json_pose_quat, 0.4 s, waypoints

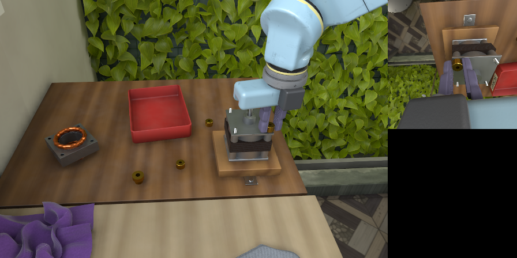R 444 -229 107, 0 0 -100, 99 17 0, 16. Camera 618 214 463, -5 -77 -63, -100 6 1
{"arm": {"position": [0.444, -0.229, 0.107], "rotation": [0.000, 0.646, 0.764, 0.000], "gripper": 0.016}}

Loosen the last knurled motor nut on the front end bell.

{"arm": {"position": [0.444, -0.230, 0.107], "rotation": [-0.002, 0.561, 0.828, 0.001], "gripper": 0.000}}
